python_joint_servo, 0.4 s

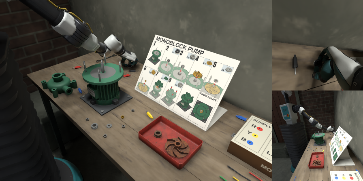R joints 1 42 42 6 -42 99, 250 -733 -1, 17 -3 -99, -19 -98 0, 13, tips 17 27 107, 17 65 108, 7 44 65, -10 41 58, -21 40 52. Torso joints 443. Base. Camera -796 -287 592, 75 -35 -57, -43 -90 -1
arm.servo_j([0.017, 0.741, 0.738, 0.110, -0.735, 1.736])
arm.gripper.move(0.013)
arm.move_thumb(0.017, 0.027, 0.107)
arm.move_index(0.017, 0.065, 0.108)
arm.move_middle(0.007, 0.044, 0.065)
arm.move_ring(-0.010, 0.041, 0.058)
arm.move_little(-0.021, 0.040, 0.052)
torso.move(0.443)
base.move(0.000, 0.000, 0.000)

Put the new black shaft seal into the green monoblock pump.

arm.servo_j([-0.002, 0.750, 0.771, 0.121, -0.753, 1.743])
arm.gripper.move(0.000)
arm.move_thumb(0.017, 0.032, 0.104)
arm.move_index(0.019, 0.056, 0.104)
arm.move_middle(0.007, 0.045, 0.063)
arm.move_ring(-0.011, 0.042, 0.056)
arm.move_little(-0.022, 0.042, 0.050)
